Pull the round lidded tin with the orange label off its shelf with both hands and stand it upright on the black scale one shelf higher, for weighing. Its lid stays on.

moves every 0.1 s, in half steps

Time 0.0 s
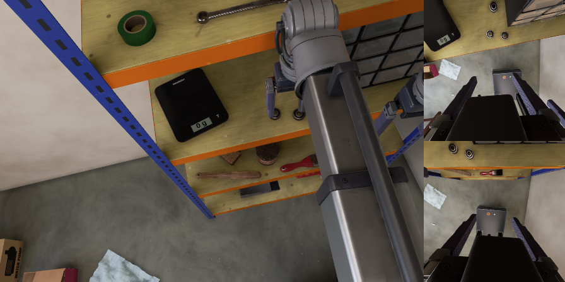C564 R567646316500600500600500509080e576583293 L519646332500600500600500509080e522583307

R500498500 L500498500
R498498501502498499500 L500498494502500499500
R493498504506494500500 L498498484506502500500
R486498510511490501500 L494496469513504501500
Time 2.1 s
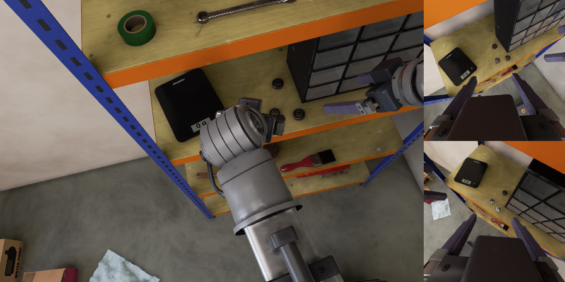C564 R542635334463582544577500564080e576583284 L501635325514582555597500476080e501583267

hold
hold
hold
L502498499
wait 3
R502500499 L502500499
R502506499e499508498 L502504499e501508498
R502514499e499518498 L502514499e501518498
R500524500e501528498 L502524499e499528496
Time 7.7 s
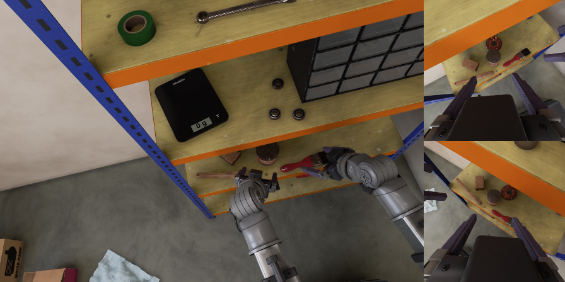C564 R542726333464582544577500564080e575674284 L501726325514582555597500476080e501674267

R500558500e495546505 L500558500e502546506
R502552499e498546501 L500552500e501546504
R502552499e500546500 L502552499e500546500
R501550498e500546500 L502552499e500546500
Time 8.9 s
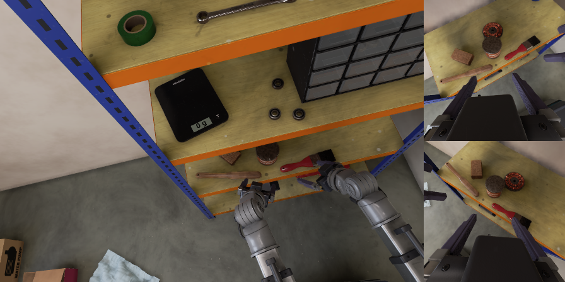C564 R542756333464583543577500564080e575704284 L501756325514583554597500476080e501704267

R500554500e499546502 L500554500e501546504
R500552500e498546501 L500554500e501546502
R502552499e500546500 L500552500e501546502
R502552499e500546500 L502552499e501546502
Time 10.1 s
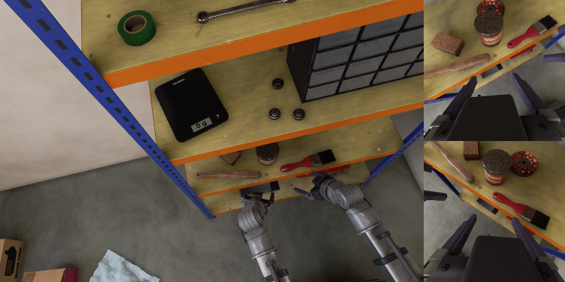C564 R542787333464583543577500564080e575734284 L501787325514583554597500476080e501734268

R502552499e500546500 L499552498e501546502
R500552500e498546501 L500552500e501546502
R500548500e499546498 L500548500e500546500
R500542500e503546495 L500542500e499546496
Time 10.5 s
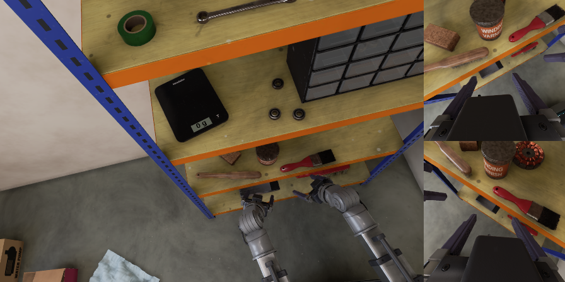C564 R542797334464583543577500564080e575744284 L501797325514582555597500476080e501744268

R502534499e505540495 L500534500e500540494
R500524500e501528498 L502524499e501528498
R500512500e500514500 L502512499e500514500
Re500506500 L500504500e500506500
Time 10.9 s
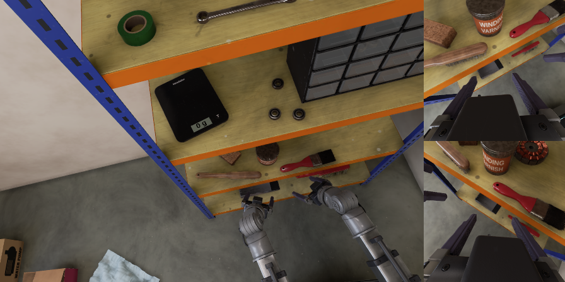C564 R542802333463582544577500564080e576751283 L501802325514582556597500476080e501751267

L500500500e500502500
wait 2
R499496504502498501500 L501496502502500501500
R498492509505494503500 L502492506506500500500
R496486518510490506500 L506486513511500501500
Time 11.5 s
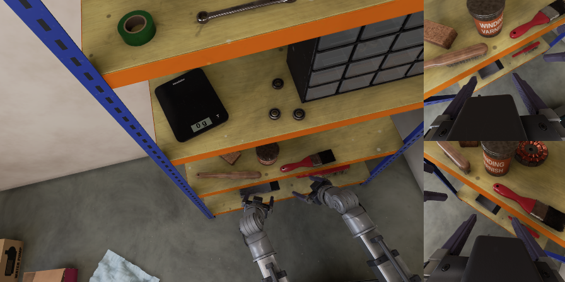C564 R542801334462581544575500566080e576751284 L501801326514581557597501476080e502751267

R493480529514484506500 L508480521515498500500
R490476540516478506500 L509476526517498502500
R488476547516474506500 L511476532518498504500
R487478551516470504500 L514478538516496504500
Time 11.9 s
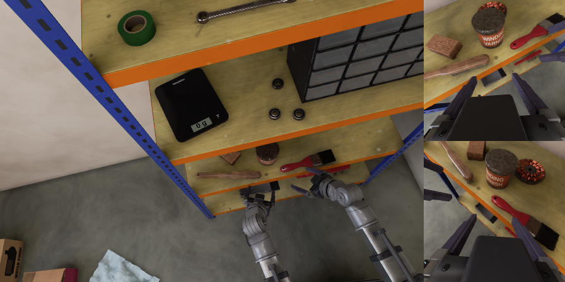C564 R540798340453575546567496574080e579751290 L503798330512575565597504477080e504751266

R486482556513468503500 L513482540512496505500
R486486556511468501500 L513486540510498506500
R486488556509468502500 L512488538508498506500
R487490551508470500500 L512490536505496505500
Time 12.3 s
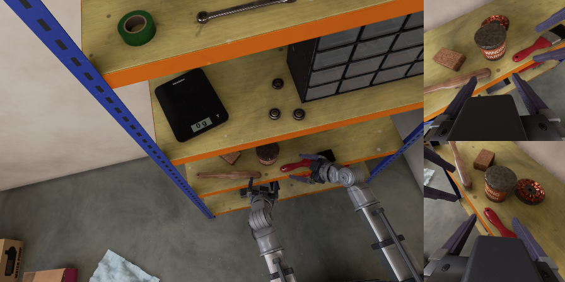C564 R536795353440570539546490588080e581751305 L505795339507570571597510480080e508751271

R489494544506474500500 L510494530504496505500
R492496531504482499500 L508496523
R497498519502488499500 L506496513
R498498509 L502498506501500502500
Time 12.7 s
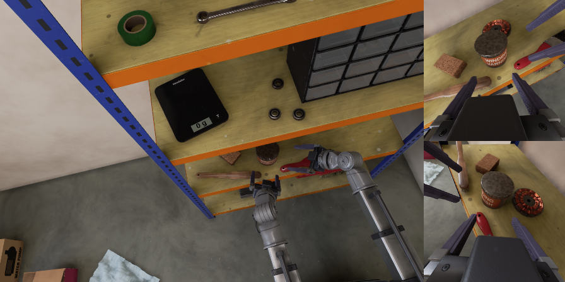C564 R535794360436569533534487593080e582751316 L507794344505569572597513482080e510751275

hold
L500498500
hold
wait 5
R496502501501496498469 L499502504499502502469
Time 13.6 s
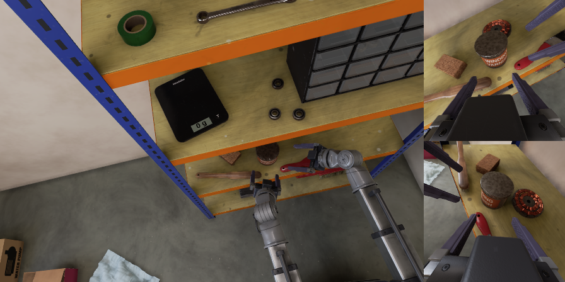C564 R534794361435569532532487594080e582751317 L507794345504569572597514482080e510751275

R491506506502492493500 L499506511495506505500
R481512513505488486500 L500514523491512511500
R475518521505484482500 L496518532487518514500
R472522533507478479500 L489522544486524516500
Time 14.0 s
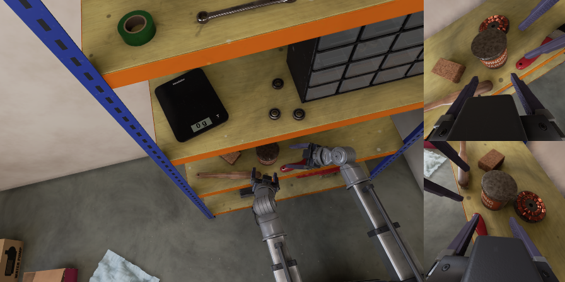C564 R531796363438572530525482595068e577751321 L507796348504573569595518475073e509751282

R469522539505474480500 L485520550485526514500
R463516531502478485500 L494516547488520509500
R460510513499488490500 L510510539491512506500
R466504497 L522504527
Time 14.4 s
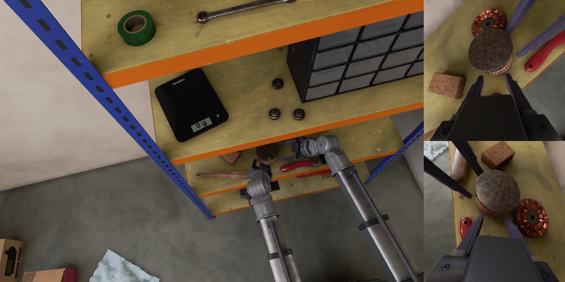C564 R523801369443579522507478597049e567751332 L505801359508580560588522458049e506751297

R472500489501500498500 L524500518498500501500
R478498487500502500500 L524498512500496500500
R472496481499500502500 L530496512
R470496481499498502500 L530496512
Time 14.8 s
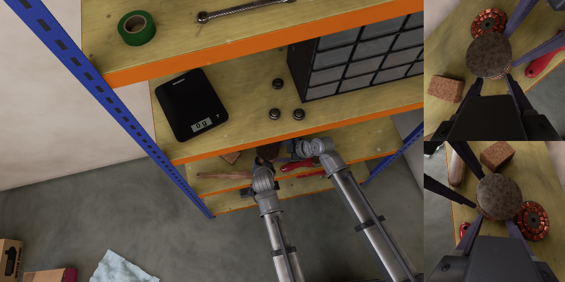C564 R521801369446580525510476597052e564751330 L507801360504581559589524461051e509751299

R470496481
R470496481497492503507
hold
hold
